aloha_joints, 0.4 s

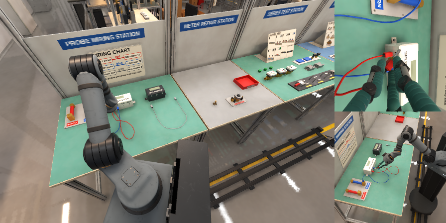R joints 30 36 44 127 -14 -38 76, 452 -483 140, 45 -46 -76, 81 -15 57, 18. Torso joints 882. Base. Camera -48 92 862, 10 -64 -76, -99 -15 0
[0.519, 0.624, 0.773, 2.223, -0.247, -0.657, 1.332, 0.14, 0.882, 0.000, 0.000, 0.000]

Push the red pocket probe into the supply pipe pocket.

[0.532, 0.553, 0.771, 2.180, -0.441, -0.642, 1.105, 0.06, 0.882, 0.000, 0.000, 0.000]
